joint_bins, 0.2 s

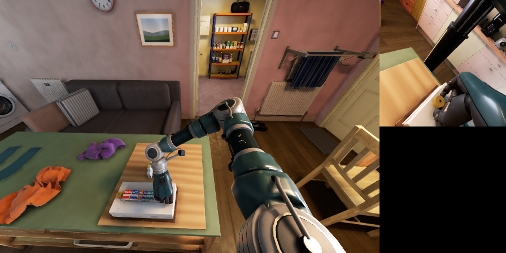R joints 90 45 -121 103 121 -71 -115, 372 -143 896, 0 0 -100, -93 38 0, 15, tips 15 25 124, 15 68 125, 6 43 74, -10 40 66, -21 40 59. Torso joints 760. Base. Camera 121 -58 1494, 61 -49 -63, -63 -78 0

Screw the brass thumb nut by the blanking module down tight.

128 127 128 128 126 127 126 42 128 128 128 128 128 128 128 128 128 128 128 128 128 128 128 128 128 128 128
